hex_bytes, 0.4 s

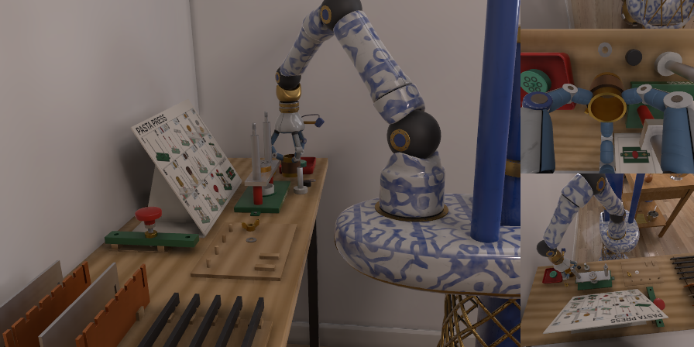R 72 404 1485, -1 100 1, -66 0 -75, 43, tips 0 -30 134, 26 15 134, -25 14 134. Base. Camera 1273, -1 29 96, 100 5 0

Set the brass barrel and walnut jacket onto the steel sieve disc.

AAA8F7510800800800CED80083C7E17BB7D67CF8447D57C5800800800
